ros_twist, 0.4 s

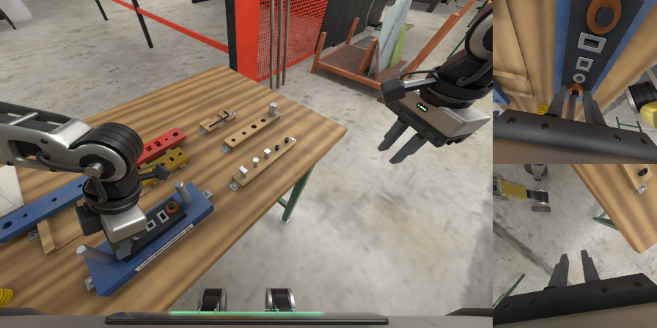R 360 -292 1012, 0 0 -100, 97 24 0, 24. L 209 240 922, -30 32 -90, -72 -69 0, 32. Base. Head 0 52. Camera 115 0 1284, 62 0 -79, 0 -100 0

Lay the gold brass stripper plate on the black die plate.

right_twist: {linear: {x: 0.000, y: 0.000, z: 0.000}, angular: {x: 0.00, y: 0.00, z: 0.00}}
right_gripper: {position: 0.024}
left_twist: {linear: {x: 0.001, y: -0.001, z: 0.108}, angular: {x: 0.00, y: 0.00, z: 0.00}}
left_gripper: {position: 0.032}
cmd_vel: {linear: {x: 0.000, y: 0.000}, angular: {z: 0.000}}
head: {pan: 0.00, tilt: 0.00}
